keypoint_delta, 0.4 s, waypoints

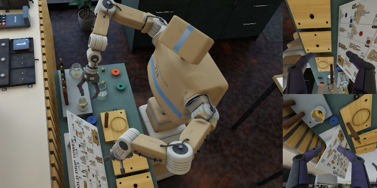R -127 1217 770, -12 91 -40, 95 -1 -30, 38, tips 0 -28 146, 0 27 146. L 48 1258 447, -4 98 17, -97 0 -25, 90, tips 0 53 146, 0 -53 146. Base. Camera 1436, 11 83 55, 99 -13 0

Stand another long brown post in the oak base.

R361522576527490461523491493t500500500i500500500 L500500500495500499504500502t500500500i500500500 B500500500
